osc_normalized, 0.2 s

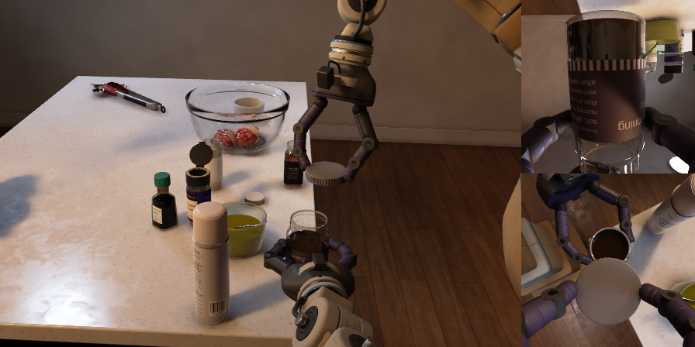R 339 -220 236, 15 27 -95, 88 -47 0, 53, tips 0 -34 145, 0 35 146. L 363 -174 128, 10 -98 -15, 99 10 0, 54, tips 0 36 146, 0 -35 146. Camera 386 536 581, 6 -90 -43, -100 -7 1

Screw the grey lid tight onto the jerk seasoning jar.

[0.009, 0.014, -0.017, 0.019, -0.008, 0.000, 0.40, 0.000, 0.000, 0.000, 0.000, 0.000, 0.000, 0.000, 0.002, 0.000, 0.000, 0.000, 0.000, 0.38, 0.000, 0.000, 0.000, 0.000, 0.000, 0.000]
